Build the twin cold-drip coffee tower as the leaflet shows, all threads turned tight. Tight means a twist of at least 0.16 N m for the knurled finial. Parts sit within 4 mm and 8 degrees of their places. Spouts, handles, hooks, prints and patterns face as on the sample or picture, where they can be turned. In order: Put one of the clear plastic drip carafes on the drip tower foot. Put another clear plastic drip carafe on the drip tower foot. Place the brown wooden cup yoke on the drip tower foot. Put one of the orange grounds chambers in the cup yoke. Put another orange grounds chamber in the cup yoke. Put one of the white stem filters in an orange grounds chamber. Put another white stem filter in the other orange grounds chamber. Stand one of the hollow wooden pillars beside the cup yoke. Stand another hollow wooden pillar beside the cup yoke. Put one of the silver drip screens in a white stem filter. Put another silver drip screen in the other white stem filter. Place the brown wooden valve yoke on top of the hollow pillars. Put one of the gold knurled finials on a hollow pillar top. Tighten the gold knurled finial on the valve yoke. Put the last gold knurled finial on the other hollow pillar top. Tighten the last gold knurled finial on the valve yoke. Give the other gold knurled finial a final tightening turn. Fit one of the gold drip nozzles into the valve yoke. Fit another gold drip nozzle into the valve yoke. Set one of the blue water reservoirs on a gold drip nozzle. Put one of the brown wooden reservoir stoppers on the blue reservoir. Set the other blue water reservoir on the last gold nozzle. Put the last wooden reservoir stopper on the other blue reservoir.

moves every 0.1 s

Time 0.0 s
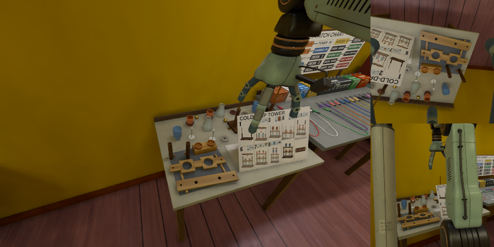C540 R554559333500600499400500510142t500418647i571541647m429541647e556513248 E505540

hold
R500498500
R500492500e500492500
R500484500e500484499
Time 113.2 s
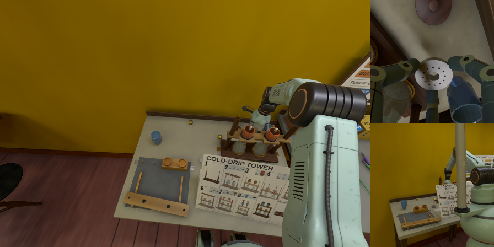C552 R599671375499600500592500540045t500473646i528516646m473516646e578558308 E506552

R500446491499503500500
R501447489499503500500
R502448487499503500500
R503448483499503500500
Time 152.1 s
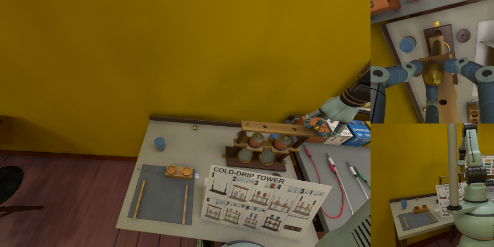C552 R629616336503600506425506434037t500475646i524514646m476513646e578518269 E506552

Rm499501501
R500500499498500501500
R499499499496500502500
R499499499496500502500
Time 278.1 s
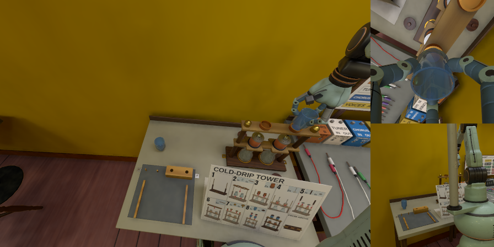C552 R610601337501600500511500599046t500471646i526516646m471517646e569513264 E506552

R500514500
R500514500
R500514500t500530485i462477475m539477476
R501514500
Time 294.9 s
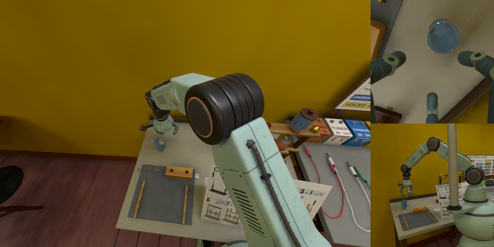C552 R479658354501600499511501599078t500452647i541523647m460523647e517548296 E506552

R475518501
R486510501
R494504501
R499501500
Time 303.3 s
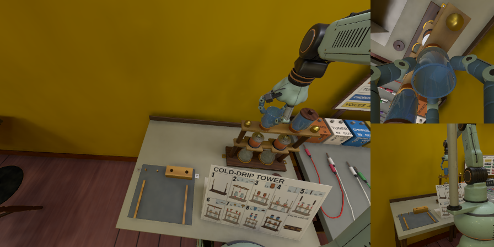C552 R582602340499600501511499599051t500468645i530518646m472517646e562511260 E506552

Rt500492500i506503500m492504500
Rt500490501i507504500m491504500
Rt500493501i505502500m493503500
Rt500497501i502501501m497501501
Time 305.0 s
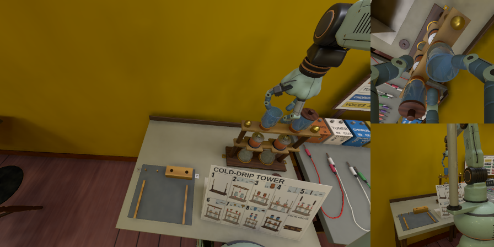C552 R583592334499600501511499599053t500466647i530518647m470517647e560508254 E506552

R504503460t500503500i495497499m505497499
R509517462t500514496i482489493m518490493
R514532470499500500500t500505499i494496498m507496498
R517541479t500515495i483490493m517490493
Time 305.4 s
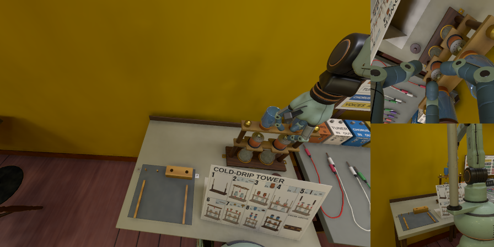C552 R587602319499600501511499599027t500477645i518510644m483510644e558506244 E506552

R518544486t500500501i500500501m500500501
R519546489t500495502i507504503m493504503
R519546492
R519547495t500495502
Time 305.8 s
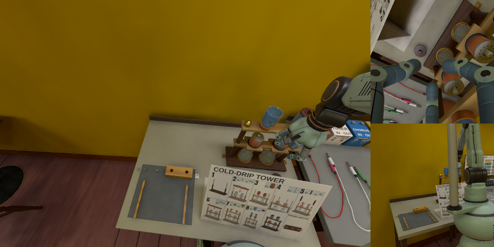C552 R595622314499600500511500599035t500473646i522513646m479513646e562508251 E506552

R519546497i503502501
R519546497
R519547497500500499500
R519546499
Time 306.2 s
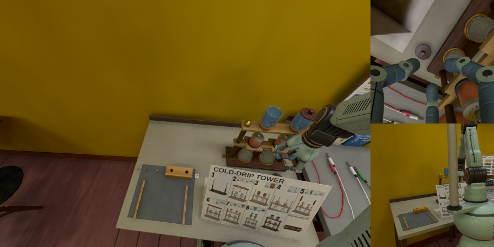C552 R604643313499600500511500599038t500473647i523514646m477514646e571514264 E506552

R518546499
R519547499
R519546498
R518544497
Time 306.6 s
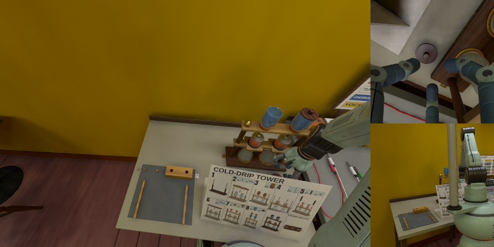C552 R612664312499600500511500599038t500473647i523514646m477514646e583524277 E506552

R516541497
R513530498
R508519498
R504509499
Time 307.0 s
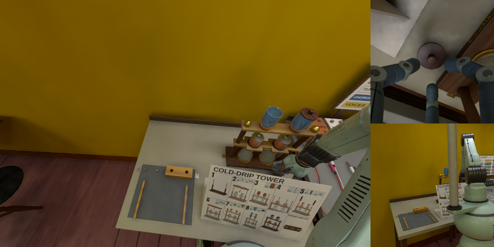C552 R617676311499600500511500599038t500473647i523514646m477514646e591534284 E506552

hold
R500500500499500500500
hold
R499500500500500500500
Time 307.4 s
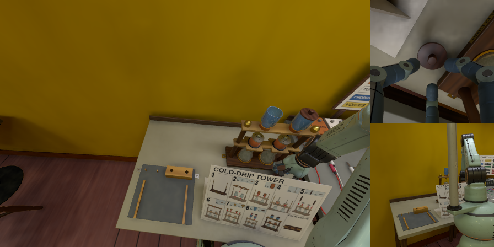C552 R617676311499600499511501599038t500473647i523514646m477514646e591535285 E506552

hold
hold
R500506500t500505500i496498500m504498500
R500513500
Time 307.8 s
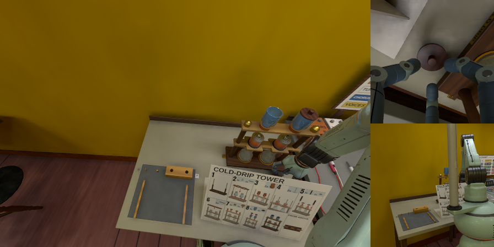C552 R617677311499600499511501599037t500474647i523513646m477513646e592535286 E506552

R500518500t500506500i496498500m504498500
R501518500t500506500i496497500m504498500
R500516500t500505500i496497500m504498500
R500511500t500505500i496497500m504497500
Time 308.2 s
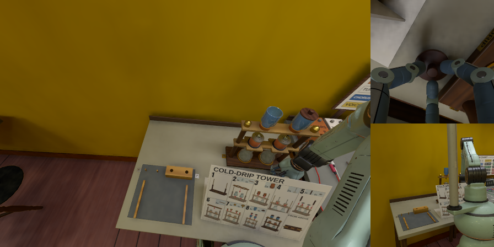C552 R617685311499600499511501599023t500482647i518510647m483510646e594541289 E506552

R500505500t500505500i496498500m504497500
Rt500505500i496498500m504497500
Rt500505500i496498500m504498500
Rt500506500i496498500m504498500
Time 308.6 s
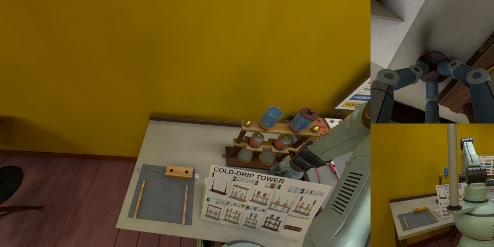C552 R617686311499600499511501599014t500487647i514508647m486508647e595542290 E506552

Rt500502499i498499499m501499499
Rt500508495i489493494m511493494
R500501500t500515490i479488486m521488486
Rt500521487i474485481m526485481
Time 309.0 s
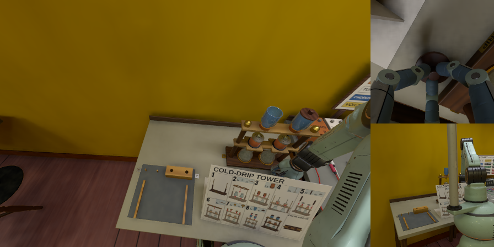C552 R617686311499600499511501599010t500489646i513507646m488507646e595542290 E506552

R500499500
R500491500t500519489
R499481500t500518489
R496472501
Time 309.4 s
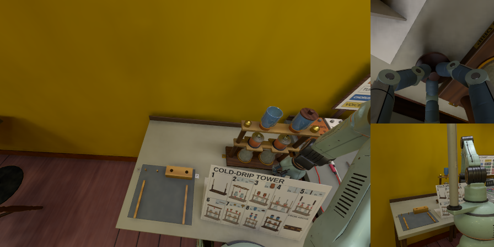C552 R617680311499600500512500599010t500489645i512507646m488507646e593539288 E506552

R494465502
R491457502
R489451502
R487449501
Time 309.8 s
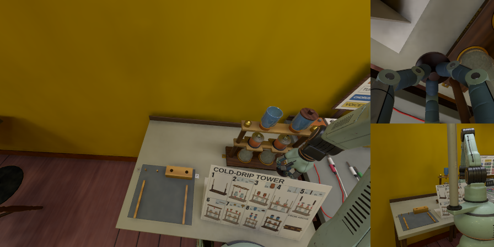C552 R612661312500600500511500599010t500489645i512507646m488507646e584526278 E506552

R486449501
R486449501
R486450501
R486448502
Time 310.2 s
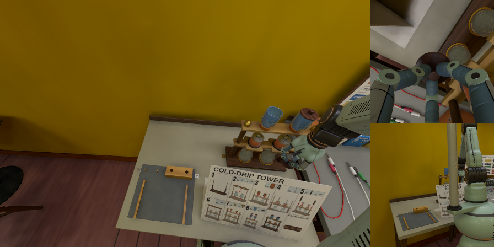C552 R606638313500600500511500599010t500489645i512507646m488507646e572514265 E506552

R485449502
R485449504
R487450505
R487449507
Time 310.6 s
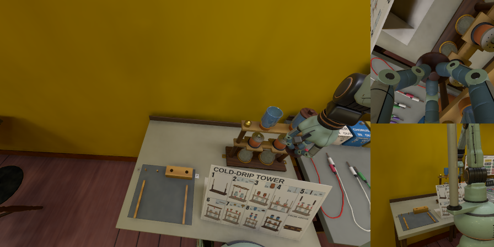C552 R601618314500600500511500599010t500489645i512507646m488507646e563508252 E506552

R486450509
R485450512
R484452515
R482458522
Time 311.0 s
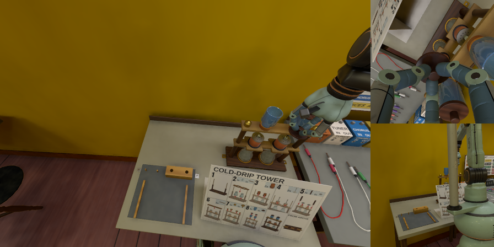C552 R593593320500600500511500599010t500489645i512507646m488507646e559506245 E506552

R480464530
R479478537
R480493539500500500500i474487482m525487483
R484501532
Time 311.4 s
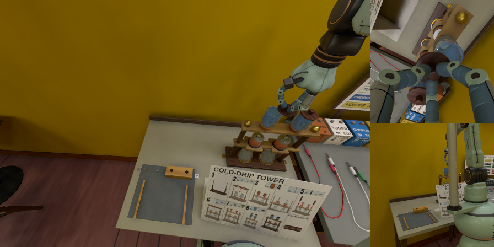C552 R585585334500600499511501599010t500490645i512507646m488507646e560508252 E506552

R489503522
R495502511
hold
hold
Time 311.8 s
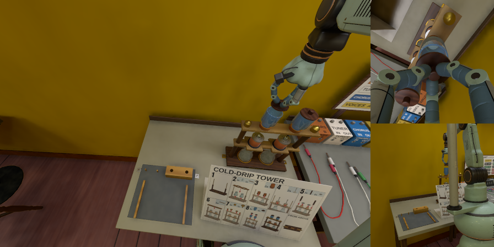C552 R582586340500600499511501599010t500490645i512507646m488507646e561510257 E506552

hold
R499506499502500501500
R499511498503500501500
R500511498
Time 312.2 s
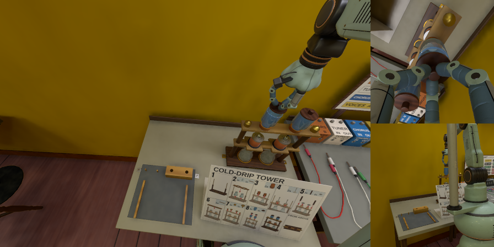C552 R582589340499600502511498599010t500490645i512507646m488507646e561509256 E506552

R500509500
R500508501
R500507500
R500506499
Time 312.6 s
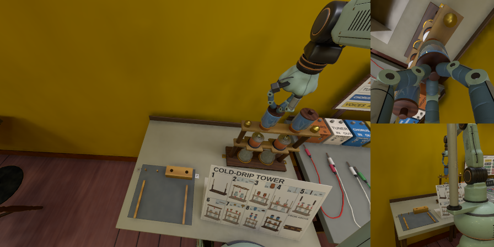C552 R582593340499600502511498599010t500490645i512507646m488507646e561509257 E506552

R500506500t500517490i474487481m526487482
R500507500
R500508500
R500510500
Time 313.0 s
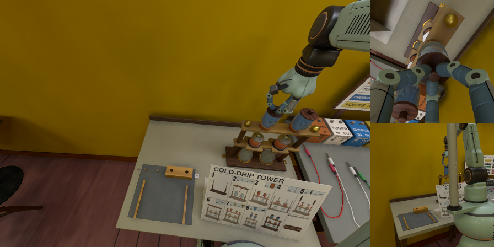C552 R582594340499600503511498599009t500490645i512507645m488507645e561509257 E506552

R500512500
Rt500518489i476486483m524486483
hold
R500509501
R500506501
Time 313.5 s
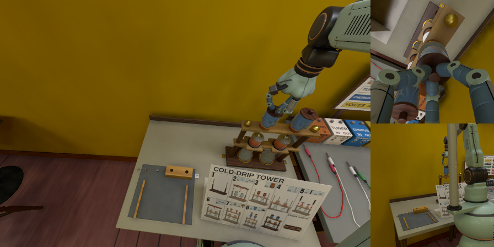C552 R582594340499600503511498599009t500491645i512507645m488507645e561509257 E506552

R500503500
R500500500
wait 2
Rt500514492i481489488m519489488
Rt500505498i493496497m507496497
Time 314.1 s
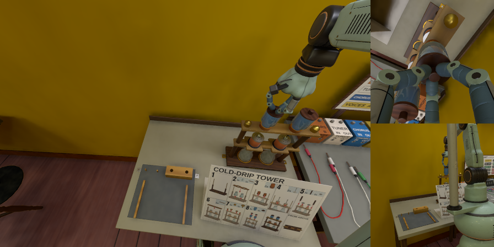C552 R582594340499600502511498599010t500490645i513507645m488507646e561510257 E506552

Rt500499500i501500500m499500500
Rt500497500i502501500m498501500
hold
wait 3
R500499500
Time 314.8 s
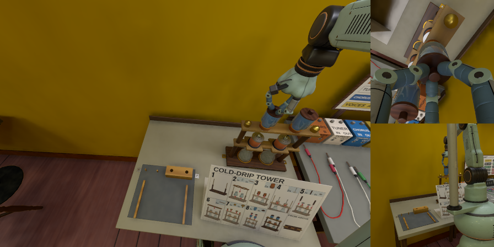C552 R582594340499600502511498599015t500487645i515508646m486508645e561510257 E506552

R500491500
R500483500m500501500
R500480500
R500482500t500497500
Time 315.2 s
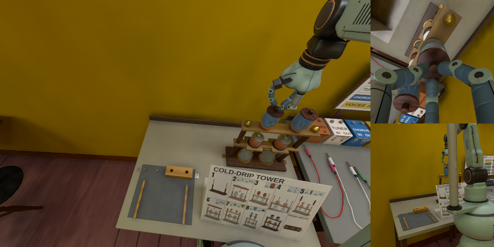C552 R582588340499600502511498599015t500487645i515508646m485508646e560509256 E506552

R500489500t500496501i500500501m499500501
Rt500496501m499500501
Ri501501501
hold
R500499500t500493501i506503500m495503500
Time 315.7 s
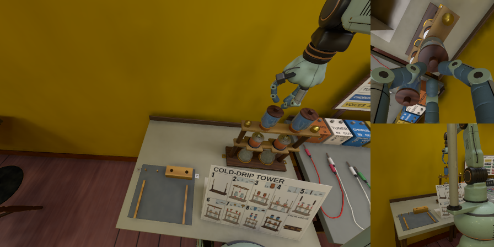C552 R582585340499600502511498599019t500483646i515509647m484509647e560509255 E506552

R500491500t500481501i516509500m484509500
R500482500t500480500i517510500m483510500
R500477500t500486500i513508500
R500475500
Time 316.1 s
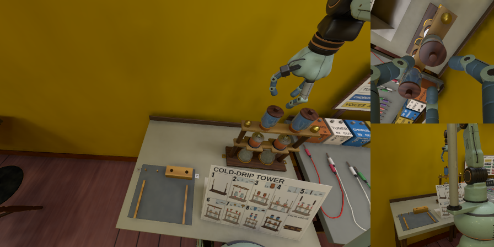C552 R582578340499600502511498599055t500464647i531518647m470517647e560509255 E506552

R500477500
R500480500
R500489500
hold
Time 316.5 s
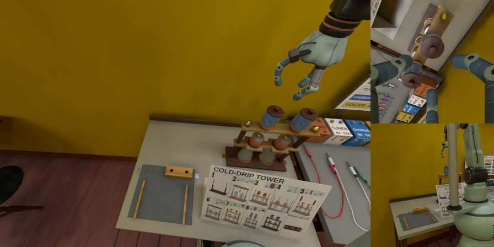C552 R582570340499600502511498599060t500462647i533519647m467519647e560509254 E506552

hold
hold
hold
hold
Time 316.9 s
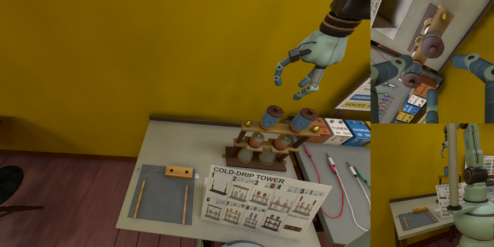C552 R582570340499600502511498599060t500462647i533519647m467519647e560509254 E506552

hold
hold
hold
hold
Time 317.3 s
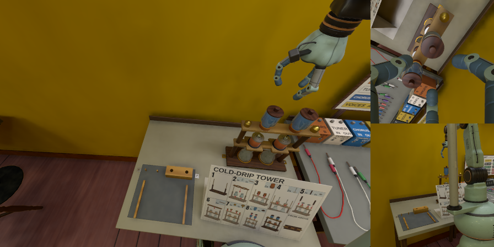C552 R582570340499600502511498599060t500462647i533519647m467519647e560509254 E506552

done
